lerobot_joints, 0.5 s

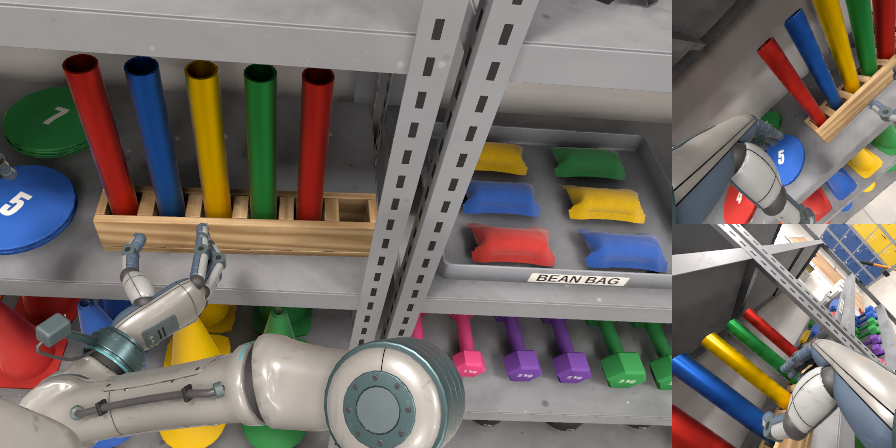R joints 127 -10 77 114 -16 144 -27, 429 182 144, 82 57 0, 57 -82 2, 59, tips 15 10 122, 21 85 123, 4 85 123, -13 86 120, -27 86 105. L joints 165 93 73 125 25 155 159, 342 364 193, 0 0 -100, -95 -32 0, 93, tips 15 10 122, 21 -103 119, 4 -105 123, -13 -106 119, -28 -102 98. Torso joints 712. Camera 108 -127 693, 61 20 -77, 40 -91 8
{"right_j1.pos": 126.7, "right_j2.pos": -9.8, "right_j3.pos": 77.4, "right_j4.pos": 113.7, "right_j5.pos": -16.0, "right_j6.pos": 143.8, "right_j7.pos": -26.9, "right_grip.pos": 64, "right_thumb_x.pos": 14.8, "right_thumb_y.pos": 10.3, "right_thumb_z.pos": 121.8, "right_index_x.pos": 20.6, "right_index_y.pos": 84.8, "right_index_z.pos": 123.2, "right_middle_x.pos": 4.1, "right_middle_y.pos": 84.8, "right_middle_z.pos": 123.1, "right_ring_x.pos": -12.8, "right_ring_y.pos": 85.8, "right_ring_z.pos": 119.8, "right_little_x.pos": -27.3, "right_little_y.pos": 86.5, "right_little_z.pos": 105.1, "left_j1.pos": 165.2, "left_j2.pos": 93.3, "left_j3.pos": 73.3, "left_j4.pos": 125.1, "left_j5.pos": 25.5, "left_j6.pos": 155.3, "left_j7.pos": 158.9, "left_grip.pos": 100, "left_thumb_x.pos": 15.0, "left_thumb_y.pos": 9.7, "left_thumb_z.pos": 122.0, "left_index_x.pos": 21.3, "left_index_y.pos": -103.4, "left_index_z.pos": 119.1, "left_middle_x.pos": 4.0, "left_middle_y.pos": -104.9, "left_middle_z.pos": 122.9, "left_ring_x.pos": -12.6, "left_ring_y.pos": -105.6, "left_ring_z.pos": 119.4, "left_little_x.pos": -28.3, "left_little_y.pos": -101.5, "left_little_z.pos": 98.4, "t1.pos": 711.7}

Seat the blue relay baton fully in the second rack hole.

{"done": true}
